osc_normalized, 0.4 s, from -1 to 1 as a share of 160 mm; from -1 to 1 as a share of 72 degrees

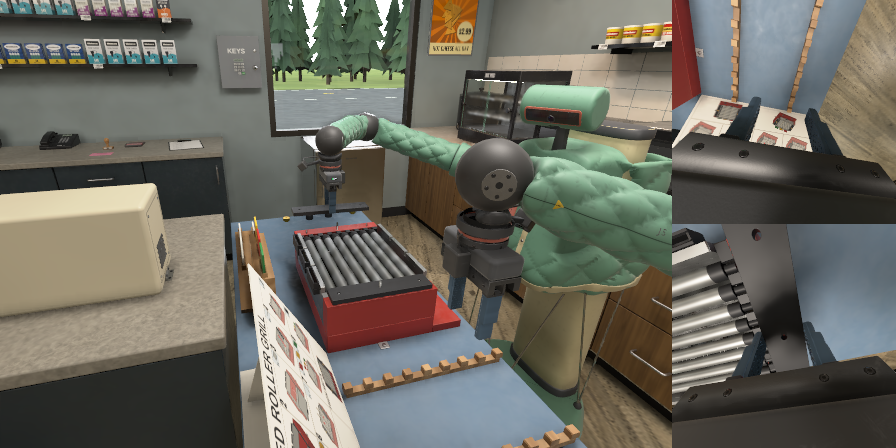R 751 -159 199, 1 0 -100, -4 -100 0, 49. L 732 535 281, 0 0 -100, 2 100 0, 59. Base. Camera 1038 899 613, -25 -88 -40, -96 28 0

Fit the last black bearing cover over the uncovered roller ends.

[-0.013, 0.019, -0.071, 0.003, 0.003, 0.022, 0.28, 0.002, 0.000, -0.001, 0.000, 0.000, 0.000, -0.08, 0.000, 0.000, 0.000]
